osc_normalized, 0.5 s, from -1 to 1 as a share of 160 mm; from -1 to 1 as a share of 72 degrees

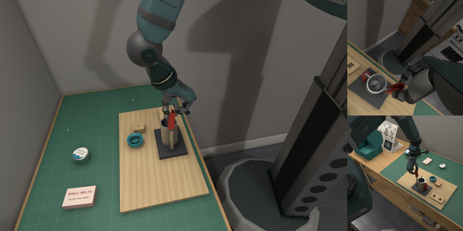R 487 171 184, 22 -1 -98, -94 -28 -21, 6, tips 19 21 125, 22 47 119, 6 36 73. Camera 442 625 576, 9 -75 -65, -100 -9 -3

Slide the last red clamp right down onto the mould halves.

[0.008, 0.027, -0.066, -0.022, 0.009, -0.019, 1.00, 0.000, 0.000, 0.000, 0.000, 0.000, 0.000, 0.000, 0.000, 0.000]
